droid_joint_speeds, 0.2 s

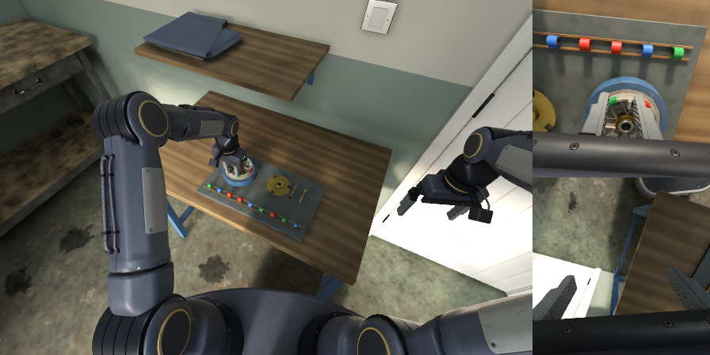R joints 3 7 -15 109 -20 59 -8, 367 -357 261, 0 0 -100, 0 100 0, 110. L joints -1 56 1 76 -27 51 -3, 575 180 94, 1 0 -100, 37 93 0, 28. Torso joints 539. Base. Camera 46 7 784, 60 6 -80, 10 -100 0

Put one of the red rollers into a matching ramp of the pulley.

[0.00, 0.01, 0.00, 0.00, 0.00, 0.00, 0.00, 0.00, 0.01, -0.19, -0.12, 0.72, -0.11, -0.53, 0.17, 0.74, 0.000, 0.000, 0.000, 0.00]
